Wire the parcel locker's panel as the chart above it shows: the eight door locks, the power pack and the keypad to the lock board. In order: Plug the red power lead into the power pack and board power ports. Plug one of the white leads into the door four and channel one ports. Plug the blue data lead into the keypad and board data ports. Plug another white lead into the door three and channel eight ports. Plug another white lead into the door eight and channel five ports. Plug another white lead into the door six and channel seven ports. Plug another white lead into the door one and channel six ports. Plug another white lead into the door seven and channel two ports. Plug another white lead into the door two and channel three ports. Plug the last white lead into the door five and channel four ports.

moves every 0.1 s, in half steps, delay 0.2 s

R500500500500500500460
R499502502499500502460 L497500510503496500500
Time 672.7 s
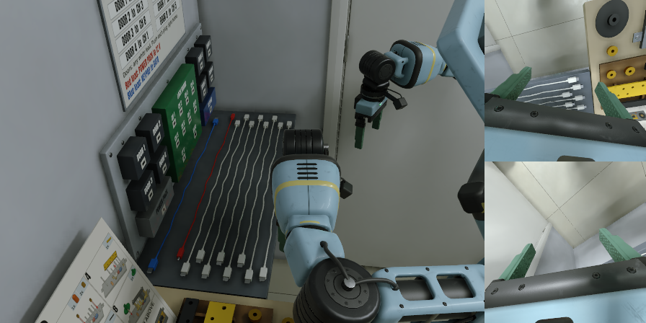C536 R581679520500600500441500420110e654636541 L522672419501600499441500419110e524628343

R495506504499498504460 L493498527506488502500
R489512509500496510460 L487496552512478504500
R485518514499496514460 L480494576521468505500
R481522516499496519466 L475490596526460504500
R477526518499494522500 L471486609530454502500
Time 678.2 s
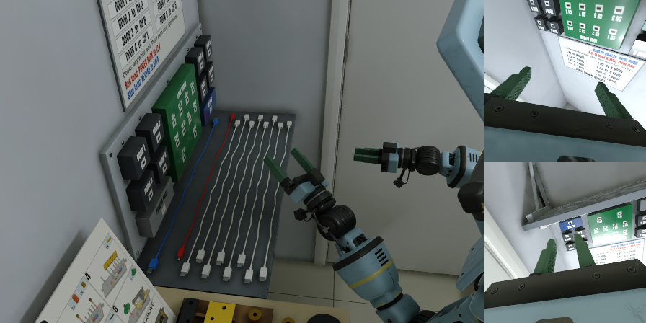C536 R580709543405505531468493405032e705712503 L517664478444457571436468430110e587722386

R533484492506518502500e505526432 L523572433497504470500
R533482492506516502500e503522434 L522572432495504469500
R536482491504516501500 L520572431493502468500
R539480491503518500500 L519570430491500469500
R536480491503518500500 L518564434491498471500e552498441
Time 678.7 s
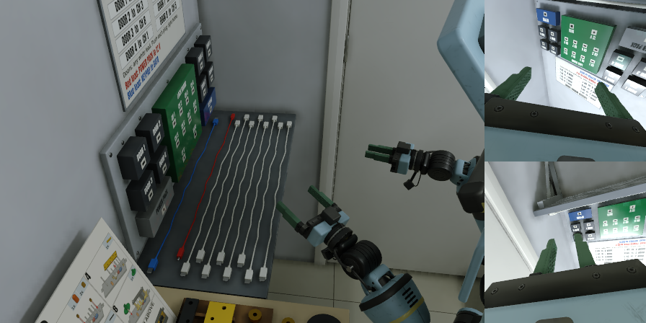C536 R589705541411501546454497411032e708719486 L524683460438477575426485434110e600728365

R533482492504516501500 L516558440491498474500
R526488494503514500500 L512546452494498478500
R518490496503510500500 L509532467496498485500
R511494498 L504518484497498490500
hold
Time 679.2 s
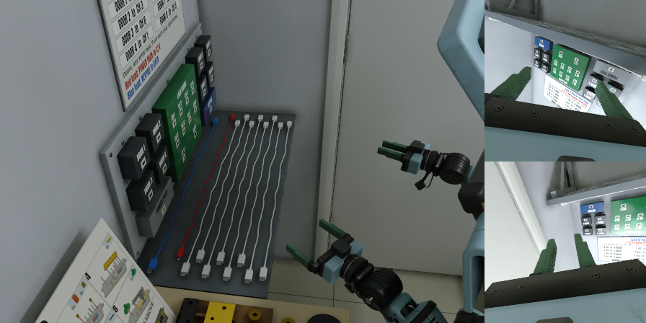C536 R598701538419500558442500419032e707723470 L529699444434498575425499434110e612727349

L500500500
hold
hold
R500496500 L500496500
R498488499e497492498 L500488500e500490500
R498476499e495480496 L500476500502500501500e500478500
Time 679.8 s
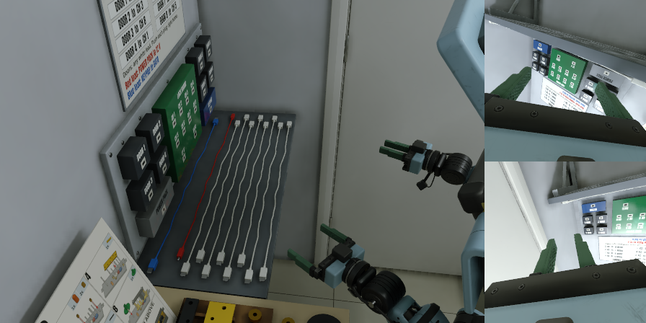C536 R599700538419500559441500419032e707723468 L529700442433500575425500433110e614727347

R500466500e495470496 L500466500e500468500
R500458503499500502500e496466499 L500458500e496464502
R499448502e495464504 L499448502e493464503
R500446500e496462505 L499446502499500502500e492462504
R500452500502500501500e499462502 L500452500e496460502
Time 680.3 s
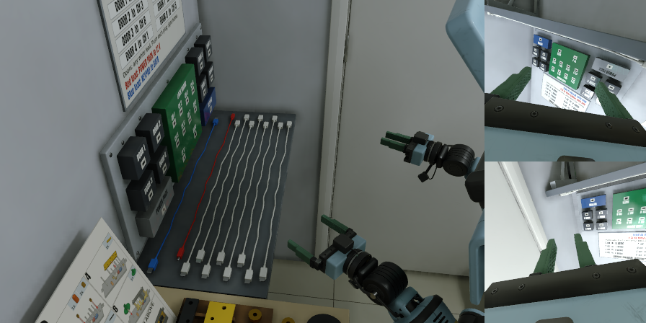C536 R599691538419499559441499419032e706717468 L529691442433499575425500433110e613721348

R500458500e498462499 L500458500e498460499
R498458499e498462499 L500458500e498460499
R500456500e497460500 L500456500e498458499
R500458500e498458499 L500458500502500501500e501458498
R500458500e498458499 L500456500e500458500
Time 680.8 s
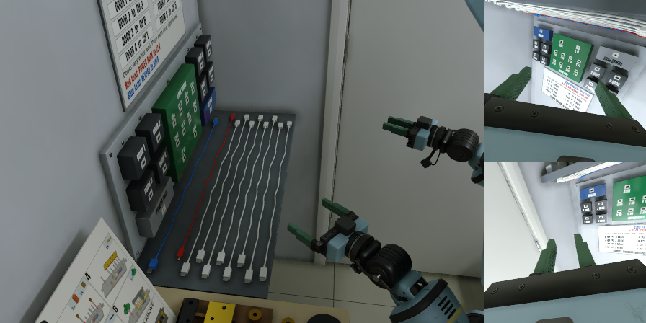C536 R599677538419498559441500419032e705707468 L529678442433499575425500433110e612710348

R500456500e498458499 L500454500e498458499
R500458500e500458497 L500458500e498456499
R500458500502500501500e500456497 L500460500e500456497
R500458500e500456497 L500458500e500456497
R500458500e500456497 L500458500e501454498
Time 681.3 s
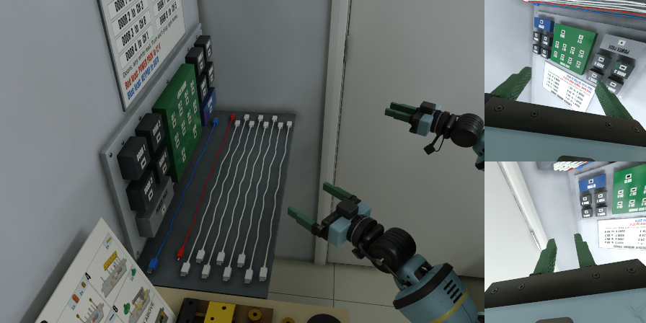C536 R599666538419498559441500419032e705695468 L529666443433498575425500433110e612699348

R500458500e500456497 L500458500500500500500e501454498
R500460500e500456497 L500458500e501454498
R501462498e501456496 L500462500e501454496
R501464498e501458496 L500464500e501454496
R500470500498500499500e501460496 L501472498e504456495
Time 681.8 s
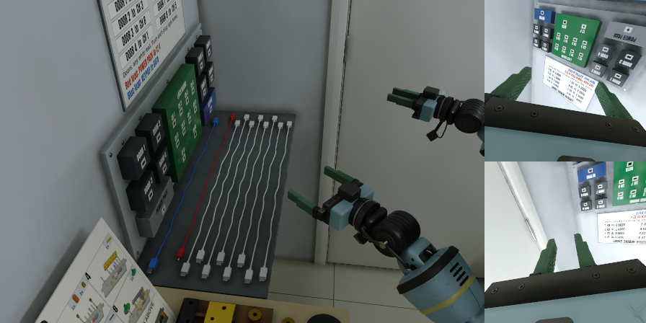C536 R599654538419497559441500419032e705684467 L529654443433498575425500433110e612686348

R500484500e502462494 L501482498498500499500e507460493
R500498500498500496500e503476492 L501496498498500496500e505474494
R501508498e502490497 L500508500
L500512500
R500494500
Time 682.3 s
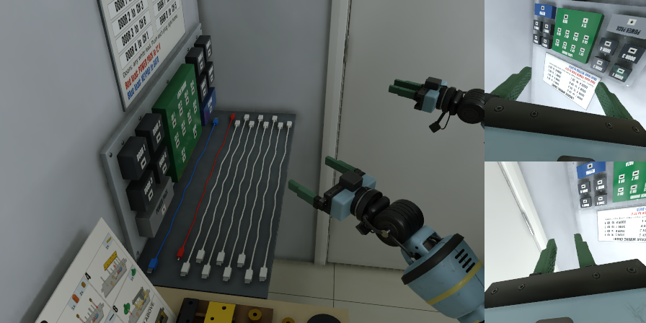C536 R599649538419500559441500419032e705673466 L529649442433500575425500433110e612675346

hold
hold
hold
B505497504
B513492511
B522486518
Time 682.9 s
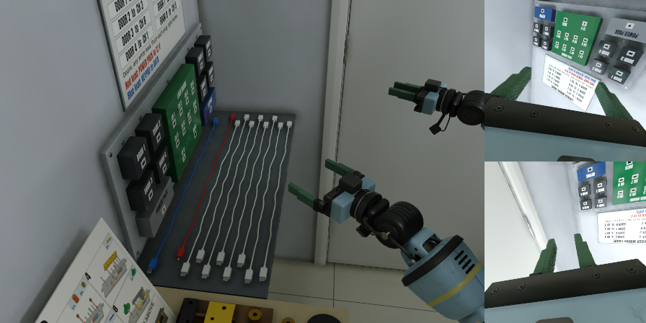C536 R599650538419500559441500419032e706674466 L529650442433500575425500433110e613675346

B530481524
B537477530
B543474536
R499500502 B548471540
B552469543
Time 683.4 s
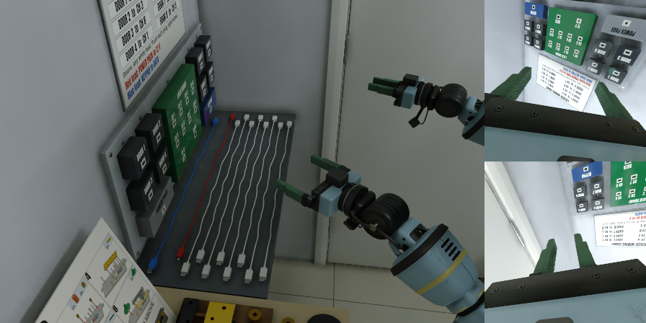C536 R583649547415500553447500415032e695674483 L521649447428500570430500428110e611675357

B555468545
B556467546
B556466546
B555467545
B552469543
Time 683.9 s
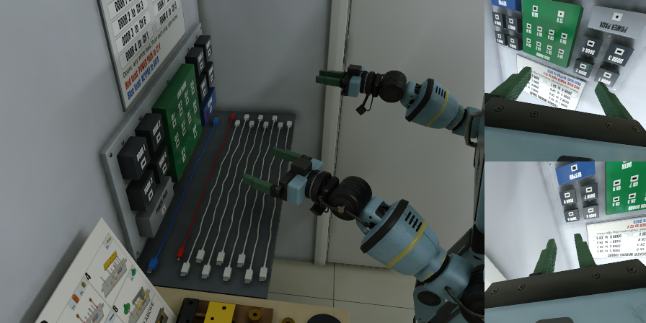C536 R545650563408500538462500408032e666674518 L500650454418500557443500418110e604675380

B547472540
B542475536
B536478530
B529482524
B521487518
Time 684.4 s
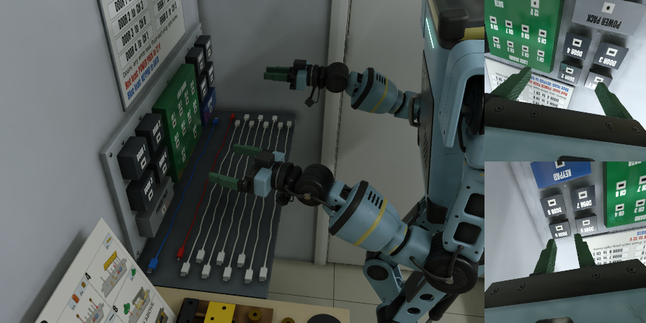C536 R507650573403500523477500403032e633673547 L480650457410500543457500410110e594675401

B513492511
L504498495500500500500
hold
hold
hold
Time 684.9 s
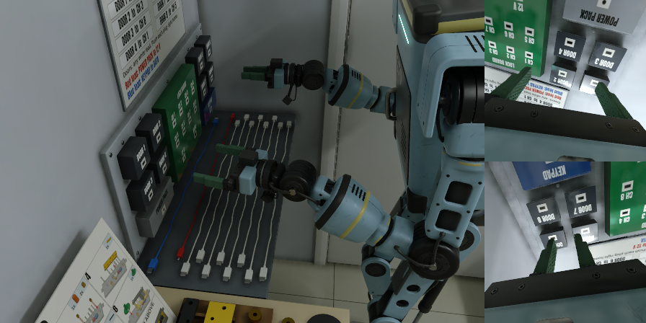C536 R492650575401500517483500401032e620673556 L472650458407500538462500407110e590675408

hold
hold
hold
hold
Le496500492
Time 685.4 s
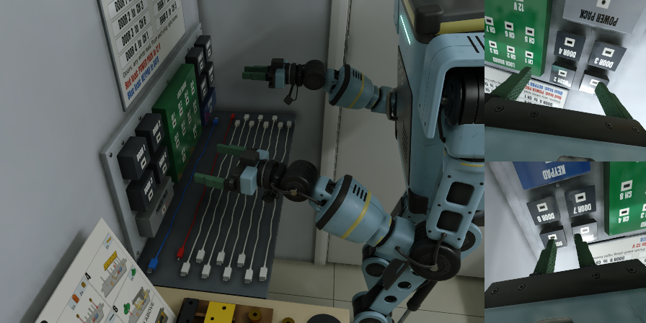C536 R493650574401500517483500401032e621673556 L472650458407500538462500407110e590675408

Le491498479
Le487496471
Le485494467
R500502500 L500502500500500500460e488494472
R500508503498504496500 L498508496501496496460e496498495
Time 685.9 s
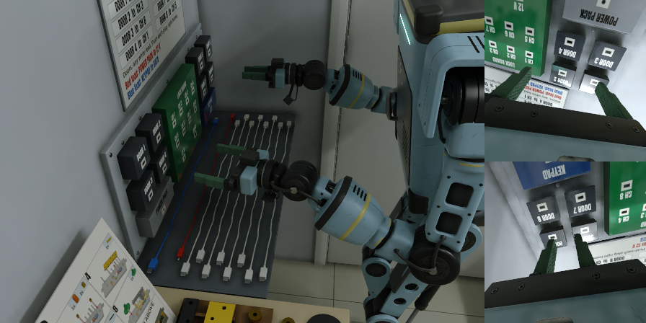C536 R493649574401500517483500401032e620674556 L472649458407500538462500407110e588675404

R499516504494508491500 L496514492500490490460e504504518
R499524509492512484500 L493526485500484483460
R498532513490516480500 L491534481500478476460
R497538515489520477500 L491540481500474473471
R495542514489520475500 L492542480501472471500
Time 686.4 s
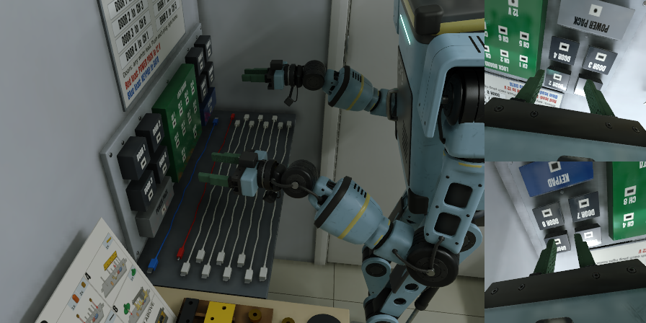C536 R493653575403507522477498403032e619675552 L472653456405507531469503405061e588675405

R498542513487520473500 L494542478501472471500e500498562
R501542513486522475500 L494542478501472471500e486496537
R499542512488522476500 L492542477500472473500e476496527
R499540512488520476500 L492542477501472471500e469496519
R501542513487520473500e461494486 L495542479501472471500e467494518
